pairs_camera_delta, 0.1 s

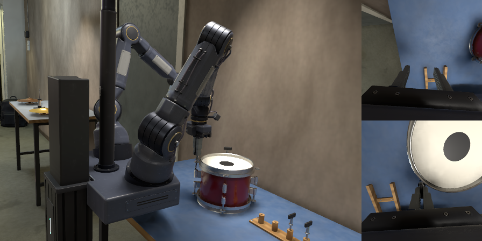R 67 130 1292, -5 98 19, 58 19 -80, 6. L -37 22 1552, -6 98 19, 43 20 -88, 55. Base. Camera 575, 6 -98 -19

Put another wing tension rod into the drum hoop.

R: position x=+0 y=+4 z=+0 rotation rx=-1.5 ry=+26.3 rz=+5.2 grip=-5 | L: position x=+0 y=+0 z=+0 | base forward=+0 left=+0 turn_left=+0.0
